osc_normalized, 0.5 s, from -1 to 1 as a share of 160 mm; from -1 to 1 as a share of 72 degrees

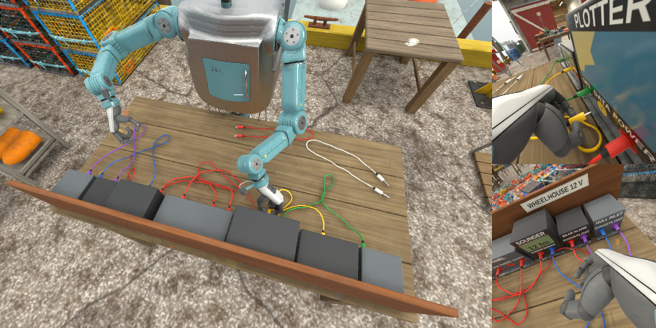R 454 -285 982, -1 83 -56, 74 -38 -56, 15, tips 17 26 106, 17 68 107, 7 44 74. L 587 295 855, 41 -4 -91, 2 -100 5, 2, tips 18 -34 106, 18 -57 108, 7 -45 62. Base. Camera 864 304 1672, -49 -16 -86, -27 96 -3

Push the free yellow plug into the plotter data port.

[0.000, 0.000, 0.000, 0.000, 0.000, 0.000, 0.70, 0.000, 0.000, 0.000, 0.000, 0.000, 0.000, 0.000, 0.000, 0.000, 0.093, -0.012, -0.033, 0.000, 0.000, -0.016, 1.00, 0.000, 0.000, 0.000, 0.000, 0.000, 0.000, 0.000, 0.000, 0.000, 0.000, 0.000, 0.000]
